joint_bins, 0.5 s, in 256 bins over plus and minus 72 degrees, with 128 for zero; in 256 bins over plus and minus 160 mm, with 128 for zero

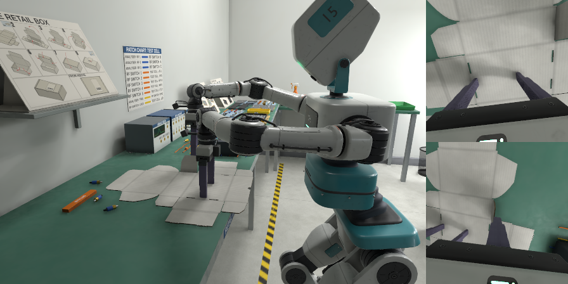R joints 107 30 -106 67 -66 82 -140, 576 -176 78, 2 19 -98, -10 -98 -19, 0. L joints 94 14 -92 81 -86 89 -119, 492 28 15, 1 0 -100, -9 -100 0, 110. Torso joints 226. Base. Camera 351 1033 461, 11 -96 -26, -99 -12 -1

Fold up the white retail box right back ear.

121 123 128 129 133 113 131 0 128 128 128 128 128 128 128 219 129 128 128 128
